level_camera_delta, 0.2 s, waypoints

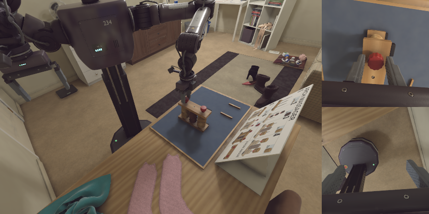R -404 265 397, 0 100 0, -90 0 -43, 110. L 87 505 593, 0 100 0, 68 0 74, 36. Base. Camera 662, -6 68 73, 100 9 0

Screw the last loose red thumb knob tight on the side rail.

R500500500 L500501500500501500464 B500500500
